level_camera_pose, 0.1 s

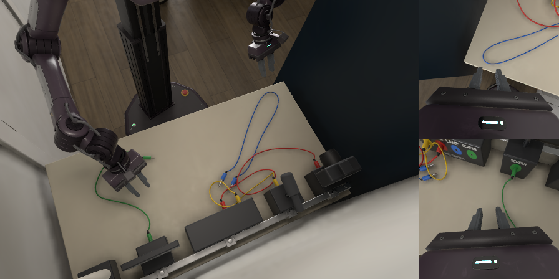R -142 878 189, 37 86 -34, -67 0 -74, 30. L 278 870 631, 32 86 -39, -78 0 -63, 30. Base. Camera 975, 7 92 37, 100 -8 0
R465720297537586466433500426030 L570717408532586461422500437030 B500500500

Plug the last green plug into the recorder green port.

R464720305542586472445500417030
